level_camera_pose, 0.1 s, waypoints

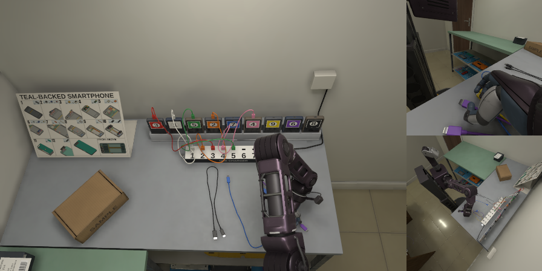R 217 1209 331, 21 84 -50, -91 -1 -40, 13, tips 14 22 91, 14 57 91, 5 37 62, -8 34 56, -18 33 50. Base. Camera 1240, -7 85 52, 100 8 0
R554802333521584450409499460013t500500500i500500500m500500500r500500500l500500500 B500500500

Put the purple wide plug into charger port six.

R553802333522584451409500459013r500500499l501500500 B486495500
